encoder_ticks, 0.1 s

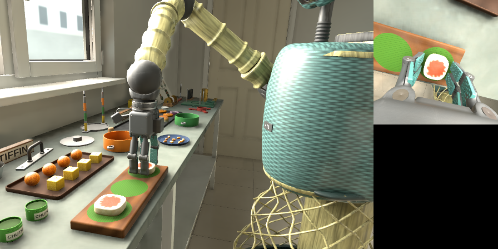R joints 127 5 55 103 126 57 97, 628 158 44, 0 -1 -100, -36 -93 1, 62. Torso joints 476. Camera 640 855 331, -17 -95 -24, -99 16 5
3494,2099,2670,3222,3480,2701,3152,62,476

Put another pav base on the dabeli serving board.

3494,2099,2671,3222,3480,2701,3151,67,476
